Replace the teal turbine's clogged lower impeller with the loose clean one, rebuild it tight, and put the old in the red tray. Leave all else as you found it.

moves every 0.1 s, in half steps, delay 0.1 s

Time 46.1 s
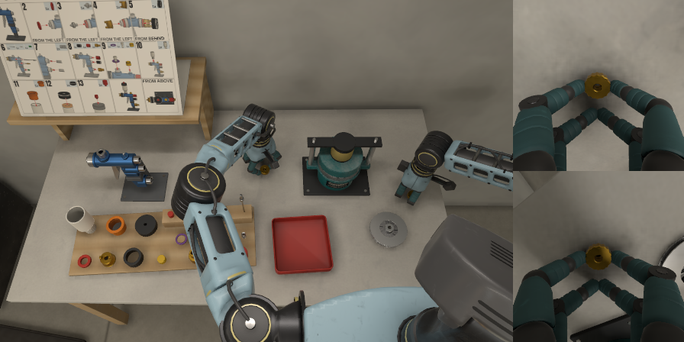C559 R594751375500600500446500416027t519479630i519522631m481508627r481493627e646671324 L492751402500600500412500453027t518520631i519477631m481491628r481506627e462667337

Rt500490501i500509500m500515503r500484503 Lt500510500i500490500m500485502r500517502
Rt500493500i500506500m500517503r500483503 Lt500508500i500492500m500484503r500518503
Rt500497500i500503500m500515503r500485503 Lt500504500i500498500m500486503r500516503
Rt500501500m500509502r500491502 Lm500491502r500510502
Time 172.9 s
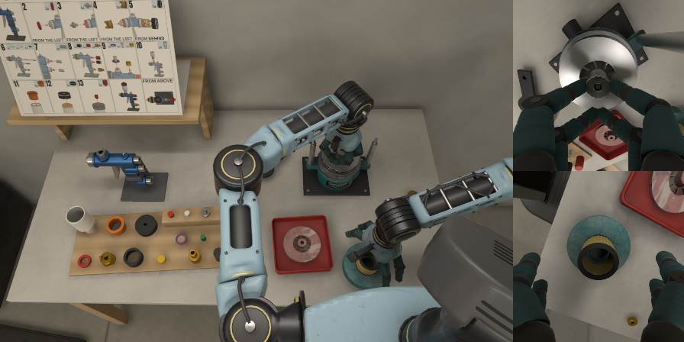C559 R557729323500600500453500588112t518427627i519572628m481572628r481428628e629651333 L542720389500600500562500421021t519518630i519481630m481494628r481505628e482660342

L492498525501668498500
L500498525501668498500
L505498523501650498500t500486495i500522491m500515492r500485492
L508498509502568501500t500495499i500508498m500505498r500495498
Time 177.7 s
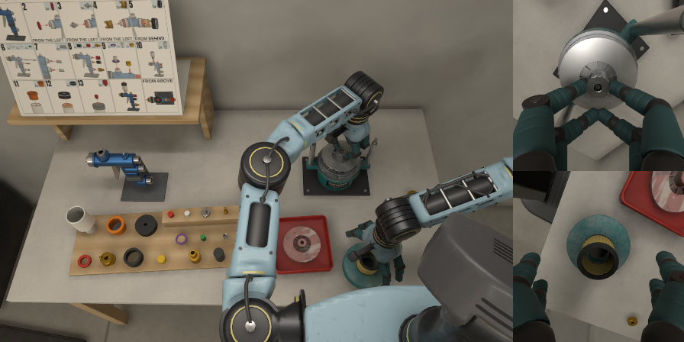C559 R557729324500600500453500589112t518427627i519572628m481572628r481428628e629651333 L550720394500600500457500590020t518517630i519481630m481495627r481505626e493658342

L497496470500662500500
L493498470500662500500
L488498473500662500500
L483498475500662500500
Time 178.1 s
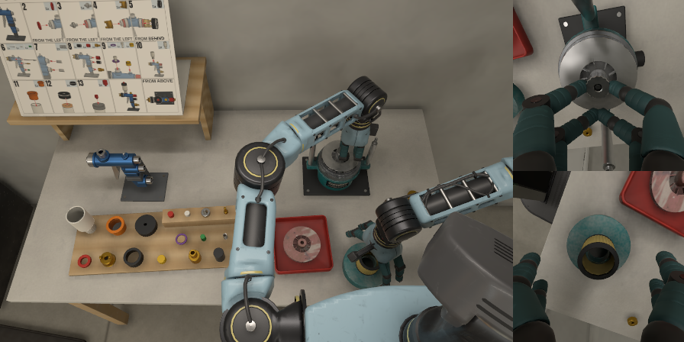C559 R557729324500600500453500588112t518427627i519572628m481572628r481428628e629651333 L550720390500600500541500591020t518517630i519481630m481495627r481505626e490658342

L477496480500662500500
L475496486500658500500
L476496490500638500500
L478496495501616498500
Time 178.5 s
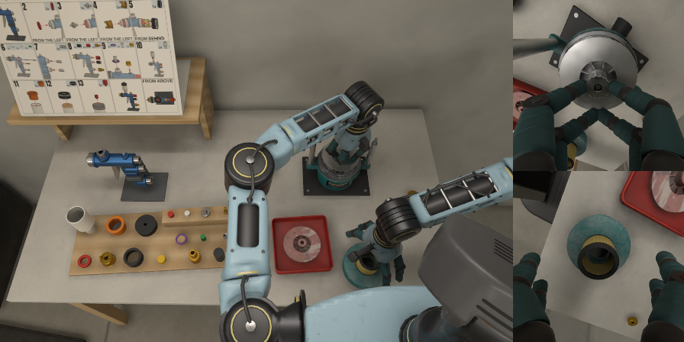C559 R557729323500600500453500588112t518427627i519572628m481572628r481428628e629651333 L548720388500600500592500539020t518517630i519481630m481495627r481505626e486658342

L482496498501598498500
L483496501500588500500i499540475
L483496501500584500500
L484496503500582500500i499540475
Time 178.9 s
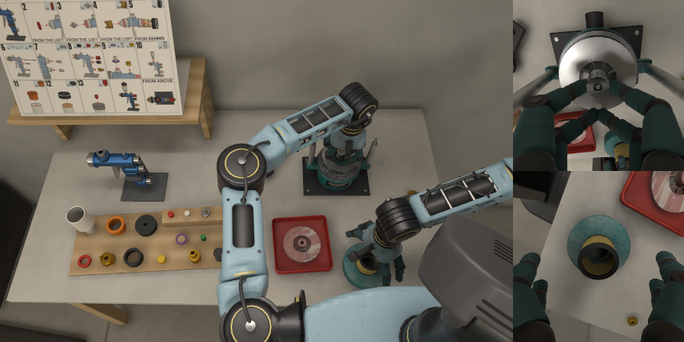C559 R557729323500600500453500589112t518427627i519572628m481572628r481428628e629651333 L545720388500600500597500476020t518517630i519481630m481495627r481505626e483659342

L486496504500582500500i499540475
L485496506503582499500i499540475
L487496508503582499500i499540474
L489496509503582499500i499540474
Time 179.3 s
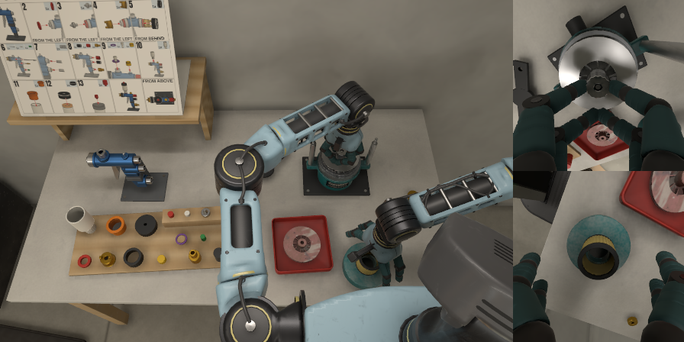C559 R557729323500600500453500588112t518427627i519572628m481572628r481428628e629651333 L543720388500600500578500438020t519517630i519481630m481495627r481505626e482659342

L491496510500582500500i499540474
L490496511500580500500i499540474
L492496510500566500500i499540474
L499498497500500500500i499540474
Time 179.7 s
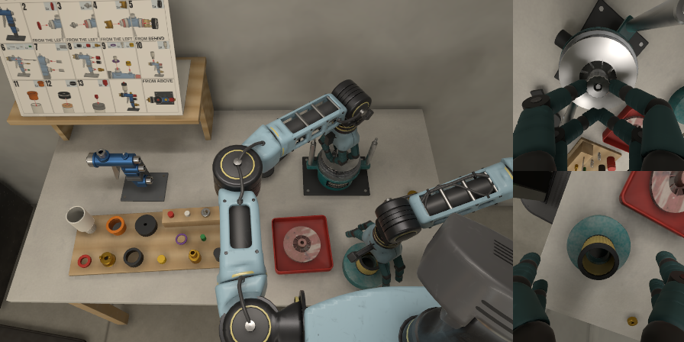C559 R557729323500600500453500588112t518427627i519572628m481572628r481428628e629651333 L542720390500600500550500413020t519518630i519481630m481495627r481505626e482660342

Li499540475
Li499540475
Li499540474
Li499540474
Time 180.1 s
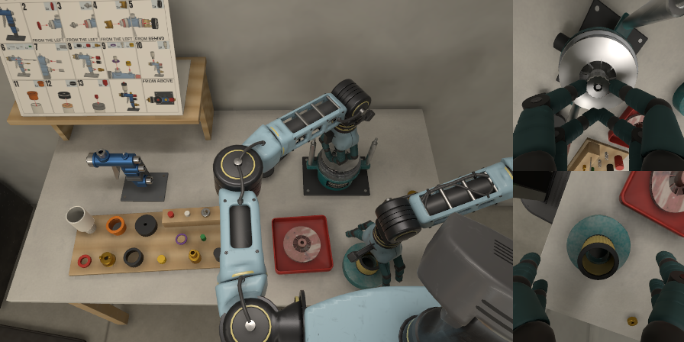C559 R557729324500600500453500589112t518427627i519572628m481572628r481428628e629651333 L542720390500600500550500413020t519517630i519481630m481495627r481505626e482660342

L499498497i499540474
R499508497 Li499540474
R499520497 Li499540474
R499546497 Li499540474
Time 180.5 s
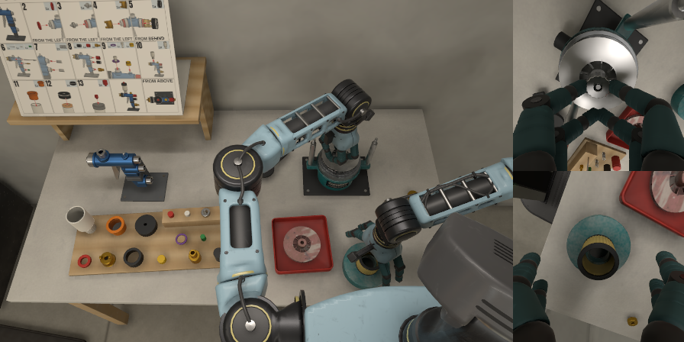C559 R557729323500600500453500588112t518427627i519572628m481572628r481428628e629651333 L542720390500600500550500414020t519517630i519481630m481495627r481505626e482660342

R499570497 Li499540474
R499586496 Li499540474
R501588496 Li499540474
R501576496 Li499540474
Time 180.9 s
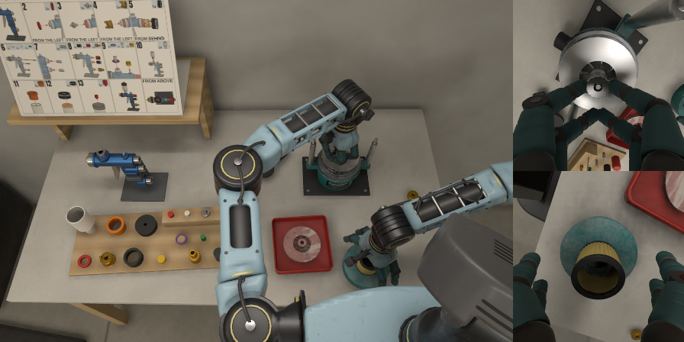C559 R557741323501600500454501589112t518427627i519572628m481572628r481428628e626658335 L542720390500600500550500414020t519517630i519481630m481495627r481505626e482660342

R501556498 Li499540474
R499536497 Li499540474
Li499540474
Li499540474
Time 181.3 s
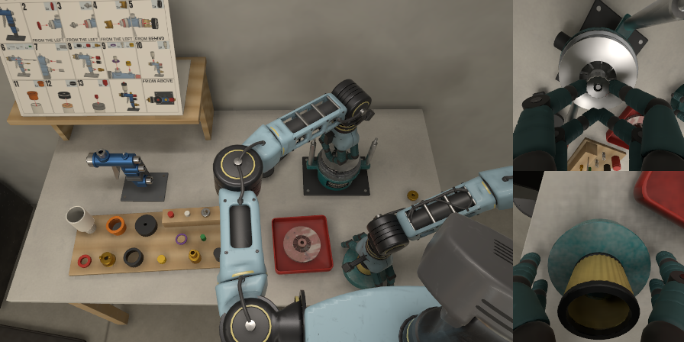C559 R557749323501600500453500589112t518427627i519572628m481572628r481428628e625662335 L542720390500600500550500414020t519517630i519481630m481495627r481505626e482660342

Rr500502501 Li499540474
Rt500511504i500489504m500490504r500513504 Li499540474
R501500498 Li499540474
Rt500510503i500490503m500490503 Li498540474
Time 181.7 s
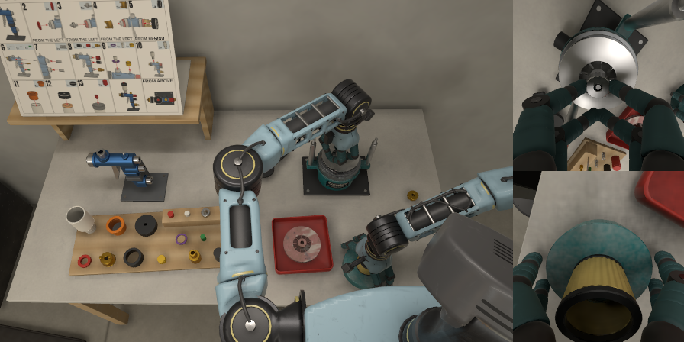C559 R557749323500600500453500589112t518435630i519566630m481566630r481436630e625662335 L542720390500600500550500414020t519517630i519481630m481495627r481505626e482660342

Rt500507501i500487501m500487501r500507501 Li498540474
Rt500502501i500496501m500497501r500503501 Li498540474
Rt500510503i500485504m500485504r500516504 Li498540474
Rt500520504i500474505m500473505r500530504 Li498540474
Rt500524503i500465504m500464504r500537503 Lt500473486i498540474
Rt500523503 Li498540474
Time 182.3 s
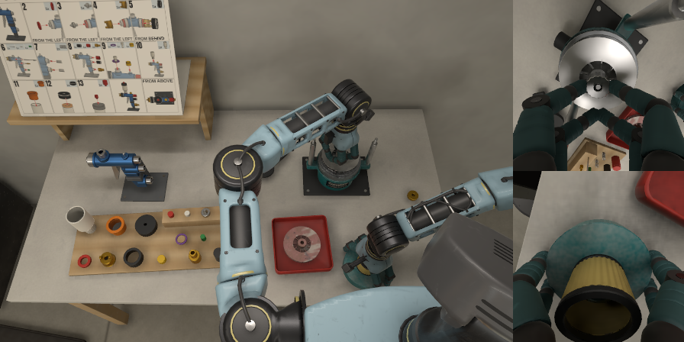C559 R557749323500600500453500589106t519439631i519561631m481562631r481439631e625662335 L542720390500600500550500414020t519517630i519481630m481495627r481505626e482660342

Ri500465503 Li498540474
Li498540474
Li498540474
Li498540474
Li498540474
Lt499474487i499539476m500526482r500475482
Lt500487495i499521491m500513492r500487492
Lt500501500i500499500m500499500r500501500
Lt500502500i500498500m500498500r500502500
L499496497t500504500i500496500m500496500r500504500
L499486497t500508500i500492500m500487502r500513502
L501472498t499507500i500495500m500488503r500512503
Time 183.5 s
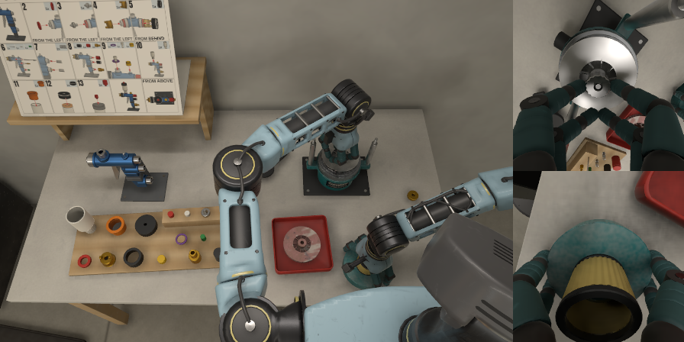C559 R557749323500600500453500589104t520441631i519561631m481562631r481441632e625662335 L542720390500600500550500413026t519521630i519478631m481492627r481508627e482660342

R499496497 L501440498t499513500i500488500m500479503r500521503
R499490497e497488501 L501404498t499511501i500489501m500480503r500521503
R498474499 L497384497501488498500m500483502
R499454502 L491382497501472498500r500510501
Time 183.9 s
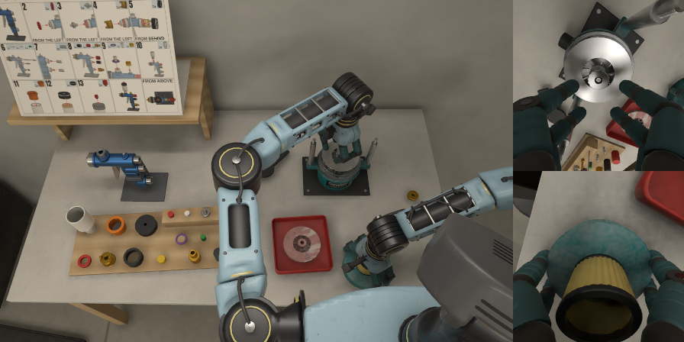C559 R557749323500600500453500589104t520441631i519561631m481562631r481441632e625662335 L542713390500600500550500413049t519533631i519468631m481473630r481526630e482656342

R495430522 L481406500500440500500i500498500m500495500r500505500
R491408547500498500500 L470438503500408500500
R483386585500496500500t498521503i501465503m501464503r501534502 L454468504499380502500
R478364619500494500500i501465503m501464503r501534502 L441486506500366500500
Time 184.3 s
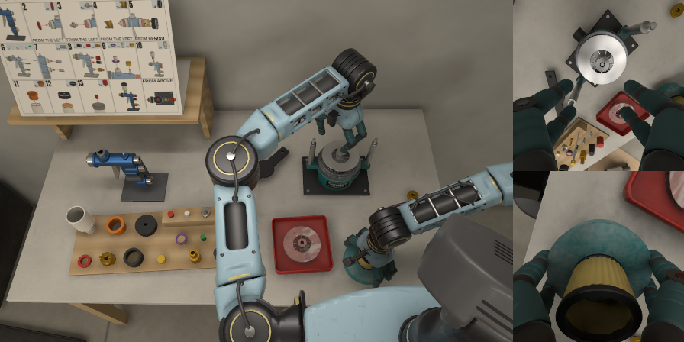C559 R556738327500600500453500588104t520441631i519561631m481562631r481441632e627655334 L539696390501600500575500434057t518537631i519464631m481464631r481536631e479649341

R472348642500492500500i501465503m501464503r501534502 L428496508500358500500
R468338654500490500500i501465503m501464503r501533502e476440496 L419498509500356500500
R468340660500488500500i501465503m501464503r501533502e453446501 L415500510500356500500
R468352662500488500500i501465503m501464503r501533502e433454505 L412502511500356500500
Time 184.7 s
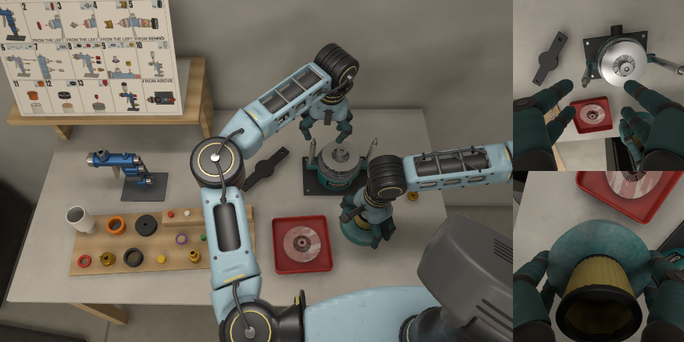C559 R553716349500600500449501586104t519440631i519561631m481562631r481441632e625646333 L528696392501600500600499502057t518537631i519463631m481463631r481537631e471648339

R468382660502488501500i502465503m502464503r502533502 L412518511498356499500
R468420660502490501500i502465503m502464503r502533502 L412544511498354499500
R471456651502492501500i502465503m502464503r502533502 L412582511497354501500e449526481
R476484637503494499500i502465503m502464503r502533502 L412618511499354502500
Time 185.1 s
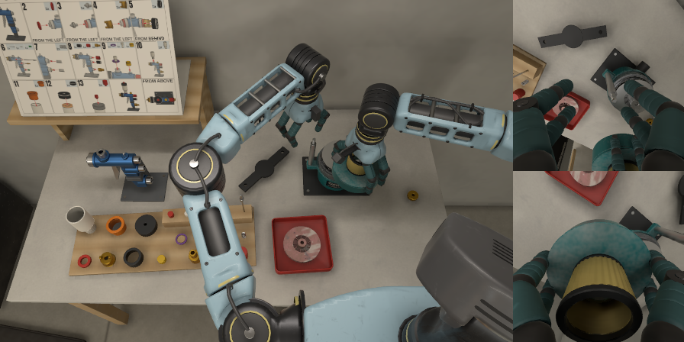C559 R549699371500600499445501583104t519440631i519561631m481562631r481441632e616643335 L516698394501600500577499564057t518537631i519463631m481463631r481537631e464649337

R483512604i502465503m502464503r502533502 L415644510499356502500
R491542566504496499500i502465503m502464503r502533502 L420656507500356500500
R497564535i502465503m502464503r502533502 L430650507500356500500
R501576515i502465503m502464503r502533502 L442634504500358500500
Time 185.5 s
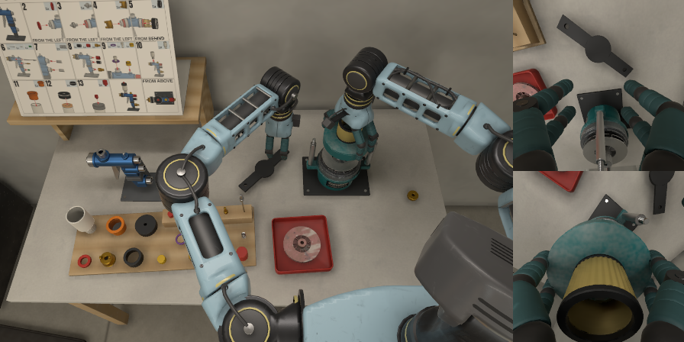C559 R545698390500600498442502582104t519440631i519561631m481562631r481441632e600647336 L503718397500600500510500599057t518537631i519463631m481463631r481537631e457656335

R503570505i502465503m502464503r502533502 L454606504499374502500
R503554499i502465503m502464503r502533502 L468576500500400500500
R501534496i502465503m502464503r502533502 L481546500502434501500
Ri502465503m502464503r502533502 L491524497502464501500
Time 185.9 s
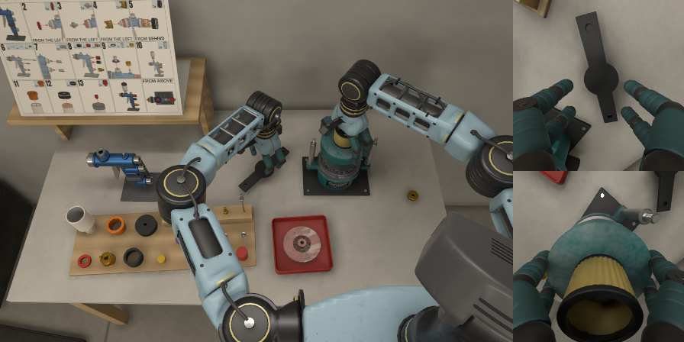C559 R545710392500600500442500581104t519440631i519561631m481562631r481441632e599653337 L494737398501600499440501580057t518537631i519463631m481463631r481537631e455665334

Ri502465503m502464503r502533502
R503502497i502465503m502464503r502533502
Ri502465503m502464503r502533502
Ri502465503m502464503r502533502
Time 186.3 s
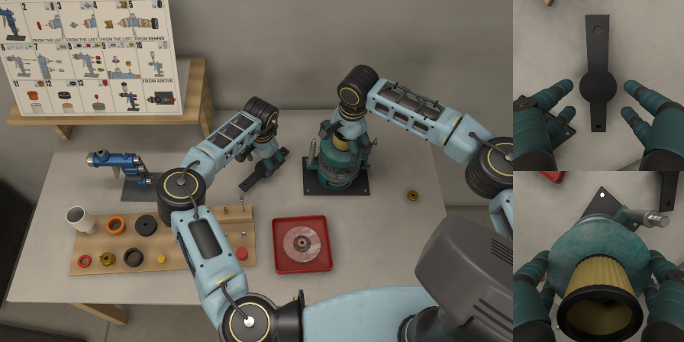C559 R545712392500600500442500581104t519440631i519561631m481562631r481441632e599654337 L493739398500600500432500573057t518537631i519463631m481463631r481537631e455665334

Ri502465503m502464503r502533502
Ri502465503m502464503r502533502
R503496497i502465503m502464503r502533502e494496500
R506496496i502465503m502464503r502533502e498492499 L505496497
Ri502465503m502464503r502533502
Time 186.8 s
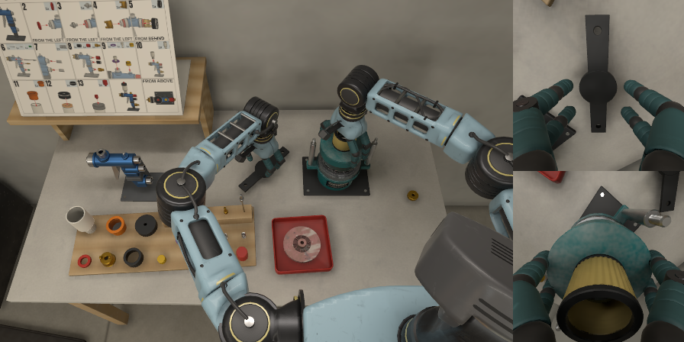C559 R545712392500600500442500581104t519440631i519561631m481562631r481441632e599653337 L493739398500600500432500573057t518537631i519463631m481463631r481537631e455665334

Ri502465503m502464503r502533502
Ri502465503m502464503r502533502
Ri502465503m502464503r502533502
Ri502465503m502464503r502533502
Ri502465503m502464503r502533502
R503500497i502465503m502464503r502533502 L501500498
R503506497i502465503m502464503r502533502 L501510498499498502500
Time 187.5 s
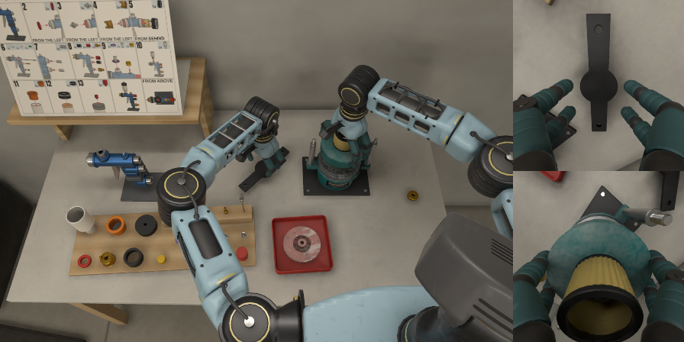C559 R546712392500600500442500581104t519440631i519561631m481562631r481441632e600652337 L494739398500600500432500573057t518537631i519463631m481463631r481537631e455665334

R503518497i502465503m502464503r502533502 L501522498
R503532497i502465503m502464503r502533502 L503538499499496502500
R503544497i502465503m502464503r502533502 L503548499
R501550496i502465503m502464503r502533502 L503544499500498500500
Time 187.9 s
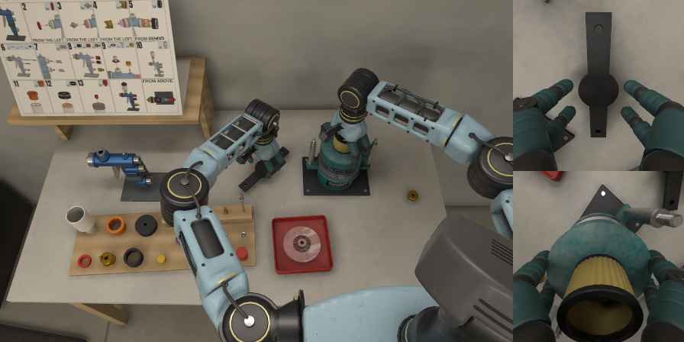C559 R546715392500600500442500581104t519440631i519561631m481562631r481441632e600654337 L494743398500600500431500573057t518537631i519463631m481463631r481537631e456666334

R501546496i502465503m502464503r502533502 L501534498t500493500i500507500m500507500r500493500
R501540496i502465503m502464503r502533502 Lt500488500i500512500m500512500r500488500
R501532496i502465503m502464503r502533502 L501508498t500488500i500512500m500512500r500488500
R503522497t498521503i502465503m502464503r502533502 L501502496t500499500i500504500m500505500r500495500
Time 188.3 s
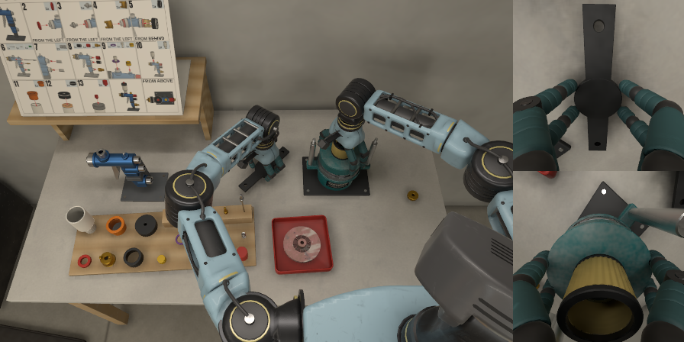C559 R546722392500600500442500581104t519440631i519561631m481562631r481441632e600657338 L494748398500600499431500572043t518529632i519470632m481470631r481530631e457669335

R503514497i502465503m502464503r502533502 Lt500493498i500511497m500512497r500490498
Ri502465503m502464503r502533502 Lt500485495i500523492m500523492r500478493
Ri502465503m502464503r502533502 Lt500480493i500529489m500529489r500471489
Ri502465503m502464503r502533502
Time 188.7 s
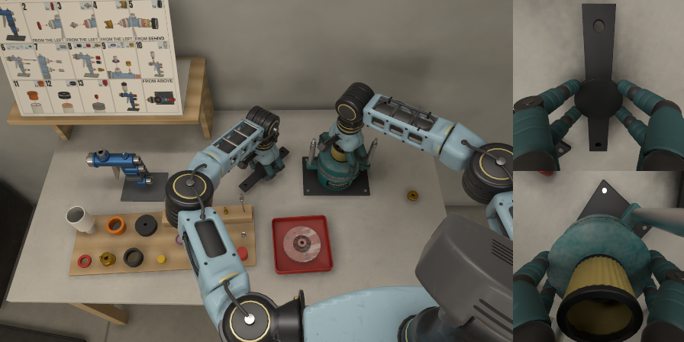C559 R546725392500600500442500581104t518441631i519561631m481562631r481441632e599659338 L494749398500600500431500572039t519528631i519472631m481472631r481528631e457669335

Ri502465503m502464503r502533502
Ri502465503m502463503r502533502 Lr500473490
Ri502465503m502463503r502533502
Rt499515503i502476504m502474504r502523503
Rt500504501i500493502m500493502r500507502 L501492498
Rt500499500i500501500m500501500r500499500 L501482498
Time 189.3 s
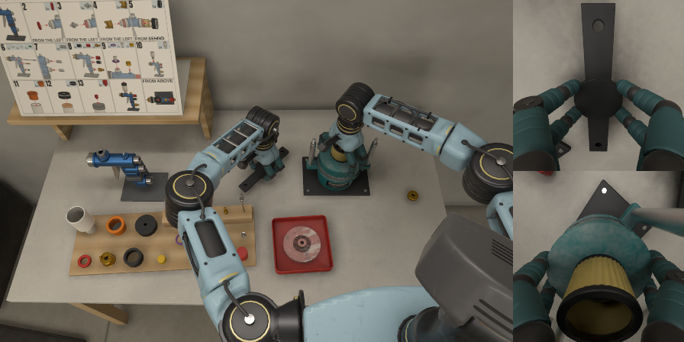C559 R546725392500600500442500581105t518440631i519562631m481562631r481440631e600659338 L494749398500600500431500572038t519527630i519472631m481472631r481528631e457669335

Rt500497500i500503500m500503500r500497500 L503462499
R501494496t500495500i500505500m500505500r500495500 L503444499
R501478496t500489496i500510496m500510496r500489496 L503420499
R503456497t500505500i500499500m500492500r500499500 L501400498
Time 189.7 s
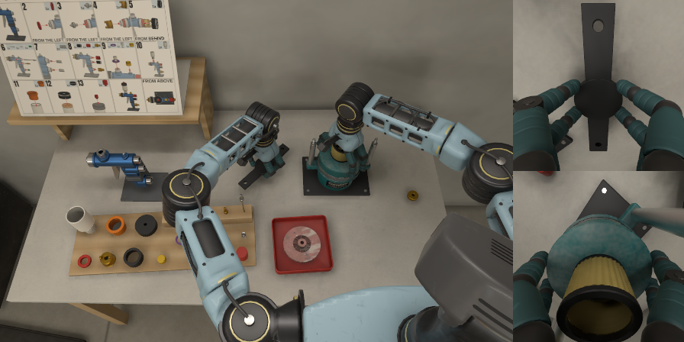C559 R546724392500600500442500581112t518433630i519568630m481568630r481434631e600659338 L494742398500600500431500572038t519527630i519472631m481472631r481528631e456666334

R505416497500498500500t500513501i500501500m500488501e502486501 L501376498e489444496
R510388495500488500500t500509502i500501500m500490502r500499500e508444494 L503358497
R531384489500462500500t500513501m500486501r500497499 L508344496500502500500
R555398480500430500500t500512500m500487501 L518340496500506500500
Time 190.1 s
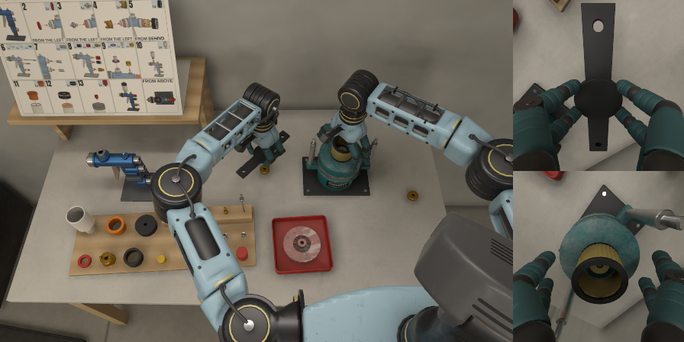C559 R546712392500600500439500579110t518443631i519569630m481559631r481433630e601656337 L494725398500600500431500572038t519527630i519472631m481472631r481528631e454660334

R586432469498396499500m500488500 L544350494500516500500
R614466462498372499500t500510499m500489499 L577368492500528500500
R634498458498358499500t500511500m500489500e640498479 L613404489498546499500
R643528455498352499500t500512500m500488500e643510469 L640438485497562501500
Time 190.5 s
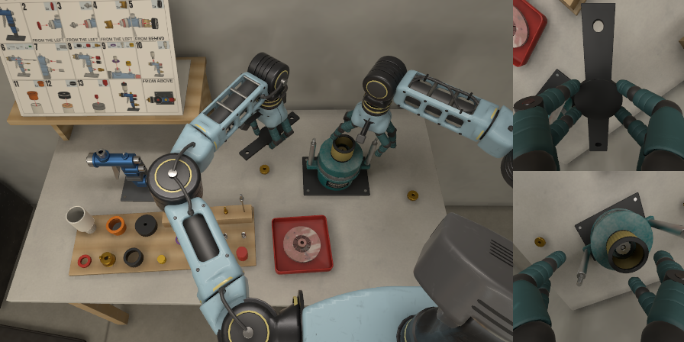C559 R561702387500600501404500529095t518459631i519570629m481543631r481431629e619648335 L503701397500600500440500580038t519527630i519472631m481472631r481528631e458649335

R647568452498350499500t500512500m500488500 L656468482497574501500
R645608451496350499500t500505500m500488500 L662486482500578500500
R633642453496352499500t500505500m500495500 L662494482501576498500
R615656458498364499500t500503500m500495500e586568457 L655500484501570498500
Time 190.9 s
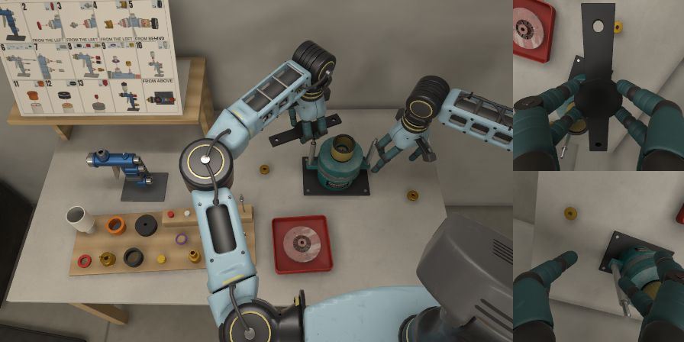C559 R580712381500600501408500461085t518469631i519570629m481531631r481431629e636651330 L524697395499600499471501596038t519527630i519472631m481472631r481528631e470647339

R582650468498394499500t500508498i500485505m500490497r500513504 L630506484501556498500
R554630478501428498500t500502500i500492502m500498500r500506502 L599514486501542498500
R526598485501460498500i500487501r500511501 L560520490
R511566491i500490499r500511499 L529522495503512499500
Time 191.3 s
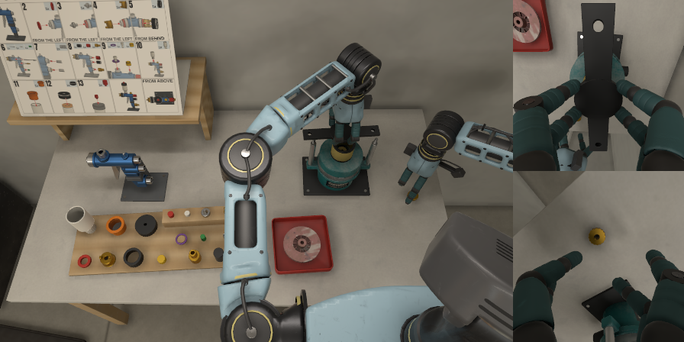C559 R594737376500600500444500417071t518473631i519561632m481526631r481438632e647662324 L545699393500600499502501600038t519527630i519472631m481472631r481528631e488649341

R502536494i500490499r500511499
Ri500489500r500511500 L501508496
R499506497i500489500r500512500
Ri500488500r500512500
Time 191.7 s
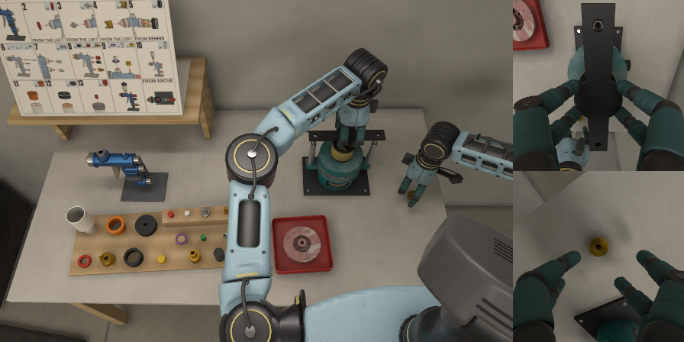C559 R594741375500600500447500415061t518472631i519550631m481528631r481450631e647664324 L546701393500600500504500600038t519527630i519472631m481472631r481528631e489649342

Ri500489500r500512500 Lt499483495i501528490m501528490r501473490
Ri500489500r500512500
Ri500488500r500512500
Rt500503499i500496499m500495499r500504499
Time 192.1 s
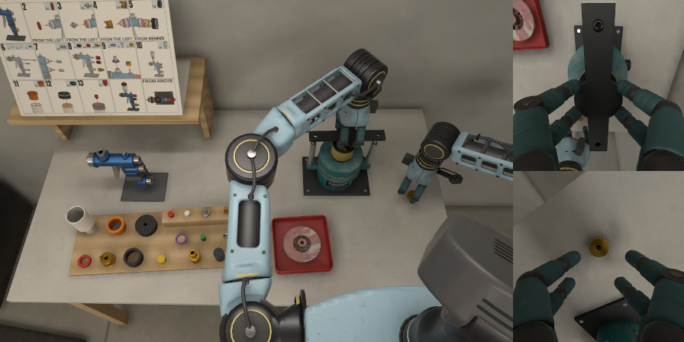C559 R594742375500600500447500415048t518472631i519537631m481528631r481464631e647665324 L546701392500600500503500600039t519527630i519472631m481472631r481528631e489650342

R496498499t500510497i500486497m500484495r500514497 L497500497
Rt500499500i500495500m500501500r500504500 L494500498
R496498501
R496498499i500501501
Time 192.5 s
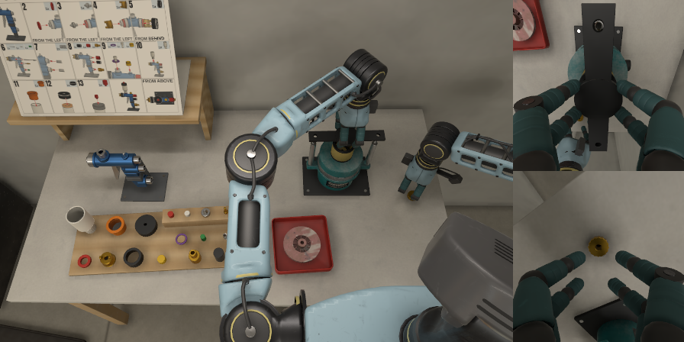C559 R594742375500600500447500415036t518474630i519527631m481524630r481473630e647665324 L546701393500600500503500600039t519527630i519472631m481472631r481528631e488650342

L497498497
hold
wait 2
L499504496500502500500i501528490m501528490r501473490
L499510496500504500500i501528490m501528490r501473490
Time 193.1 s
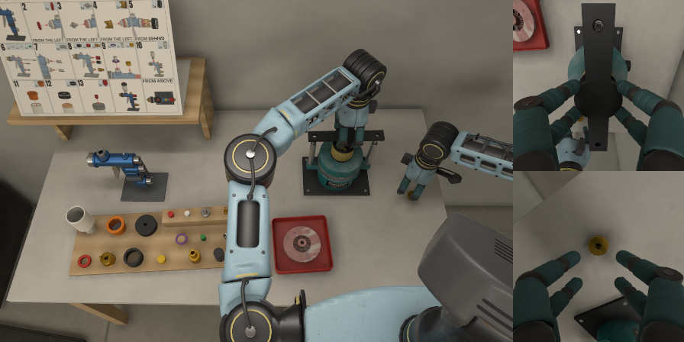C559 R594742375500600500447500415039t518472631i519528631m481528631r481472631e647665324 L546701392500600500503500600039t519527630i519472631m481472631r481528631e488650342

L500514494i501528490m501528490r501473490
L497514495i501528490m501528490r501473490
L497510497i501528490m501528490r501473490
L497506497i501528490m501528490r501473490
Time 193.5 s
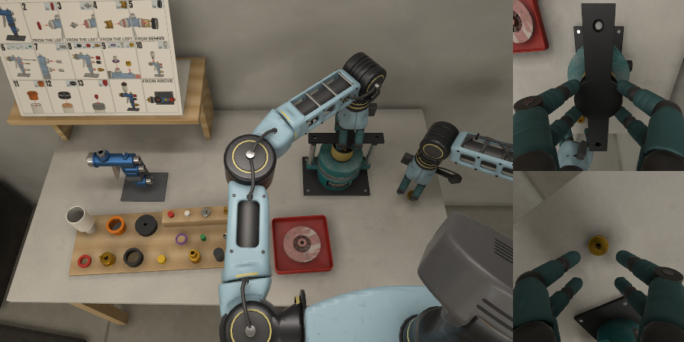C559 R594742376500600500447500415039t518472631i519528631m481528631r481472631e647665324 L546703392500600500505500600039t519527630i519472631m481472631r481528631e488650342

Li501528490m501528490r501473490
Li501528490m501528490r501473490
Li501528490m501528490r501473490
L499498497i501528490m501528490r501473490
L499500497i501528490m501528490r501473490
L499508497i501528490m501528490r501473490
L499516497i501528490m501528490r501473490
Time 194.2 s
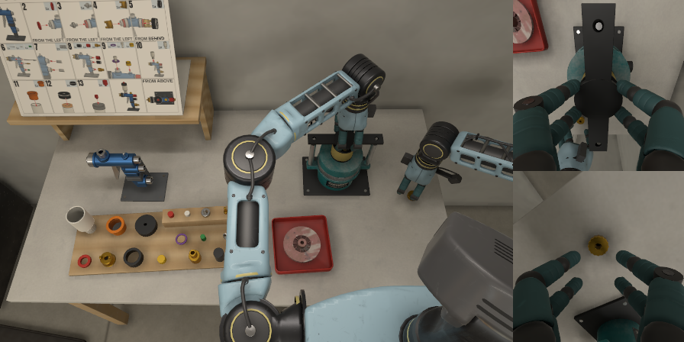C559 R594742375500600500447500415039t518472631i519528631m481528631r481472631e647665324 L546704392500600500505500600039t519527630i519472631m481472631r481528631e488651342

L499520497i501528490m501528490r501473490
L499520497t500487497i501521493m501522493r501479493
Lt500496499i500507498m500508498r500493498
Lt500501500i500499500m500499500r500501500
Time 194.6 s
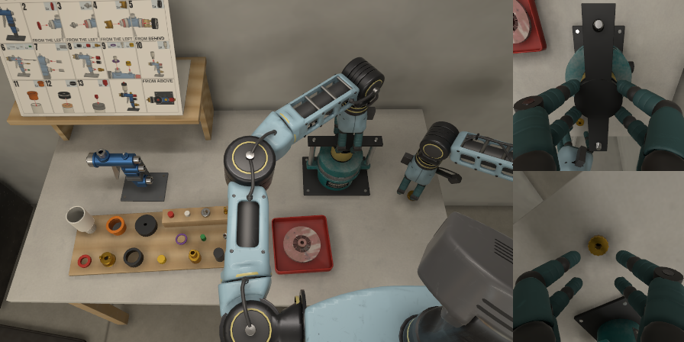C559 R594742376500600500447500415039t518472631i519528631m481528631r481472631e647665324 L546707392500600500505500600039t519527630i519472631m481472631r481528631e487652342

Lt500503500i500497500m500497500r500503500
Lt500505500i500495500m500495500r500504500
Lt500508500i500492500m500492500r500508500
Lt499508500i500492500r500508500
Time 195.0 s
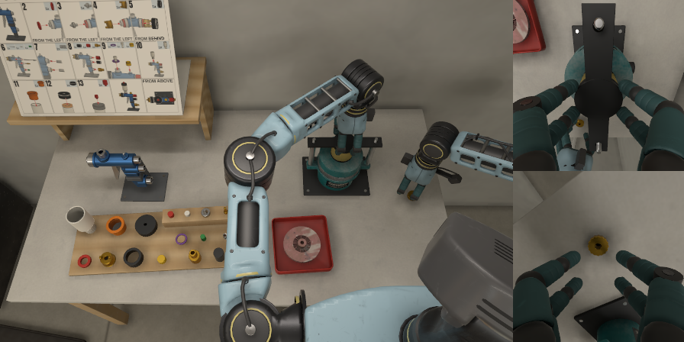C559 R594742375500600500447500415039t518472631i519528631m481528631r481472631e647665324 L546708392500600500505500600047t519532630i519468631m481468631r481532631e487653342

Lt500504500i500496500m500496500r500505500
Lr500501500
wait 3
L497496497
L497480497
L494462498500496500500t500495500i500505500m500505500r500495500
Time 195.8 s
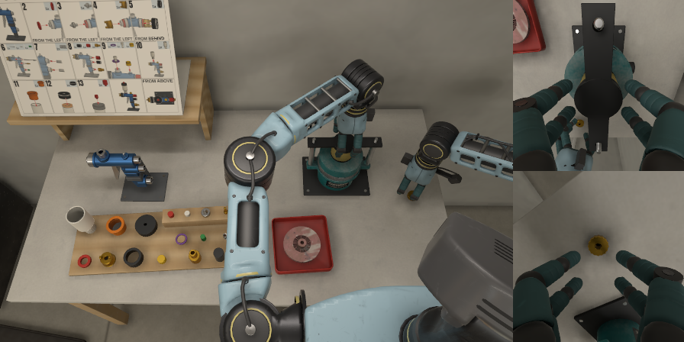C559 R594742375500600500447500415039t518472631i519528631m481528631r481472631e647665324 L546708392500600500505500600058t519537630i519463631m481463631r481537631e487652342

L483440501500478500500
L463430503500452500500t500495500i500505500m500505500r500495500
L432440509500416500500t500495500i500505500m500505500r500495500
L401462514500386500500i500505500m500505500r500495500
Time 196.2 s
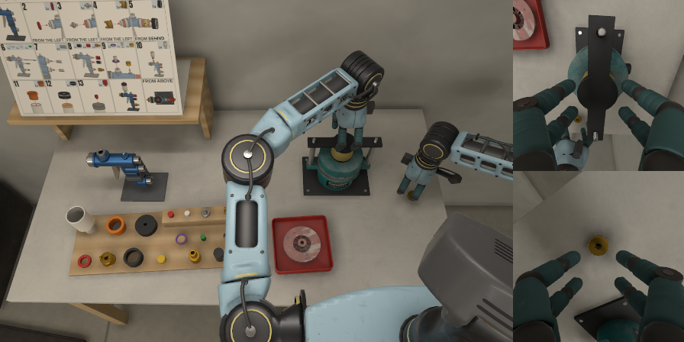C559 R594742375500600500447500415039t518472631i519528631m481528631r481472631e647665324 L543699393500600500491500600049t519532630i519467631m481467631r481533631e485648341

L374482517500366500500i500505499m500505499r500495499
L359500519500356500500t500491499i500515497m500514497r500486497
L353526519500352500500t500496500i500507499m500506499r500494499
L352558521500350500500t500489498i500516496m500516496r500485496
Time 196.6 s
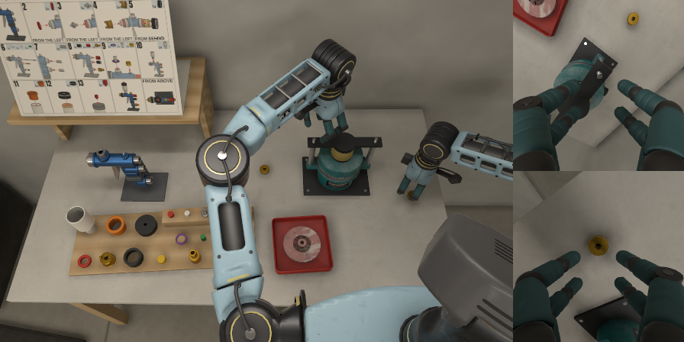C559 R594742376500600500447500415039t518472631i519528631m481528631r481472631e647665324 L525696396500600500430500571033t519526630i519477630m481476630r481524630e471647339

L352600521497350501500t500504501i500494502m500494502r500506502e423536477
L356634520497352501500i500492502e437550481
L374658517499362502500e453558484
L397664512499380502500
